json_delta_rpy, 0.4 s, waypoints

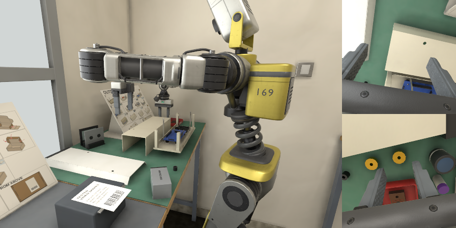R 555 -201 76, 0 0 -100, 94 34 0, 41. L 469 180 203, 0 0 -100, 34 -94 0, 92. Base. Camera -167 676 368, 59 -78 -23, -79 -61 2

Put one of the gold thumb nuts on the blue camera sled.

{"right": {"position": {"x": -0.4, "y": -0.2, "z": -59.4}, "rotation": {"roll": 0.1, "pitch": -0.2, "yaw": 0.4}}, "left": {"position": {"x": -0.2, "y": 0.0, "z": 0.0}}}
